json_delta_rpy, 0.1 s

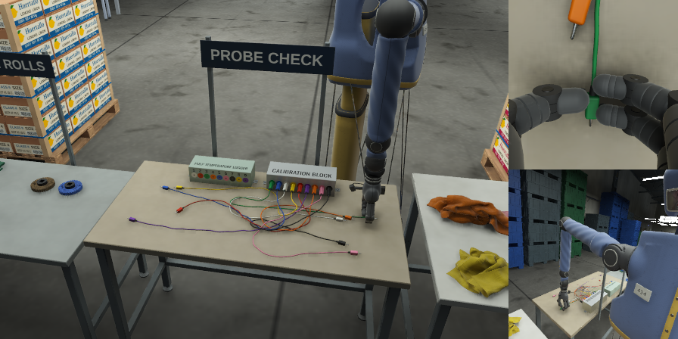R 82 -765 8, 3 0 -100, -18 98 0, 4, tips 0 -16 158, 15 8 161, -15 14 160. Base. Camera 159 -2228 1123, -30 79 -54, 93 36 0

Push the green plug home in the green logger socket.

{"arm": {"position": {"x": -0.7, "y": -0.6, "z": 1.6}, "grip": 0.00}}
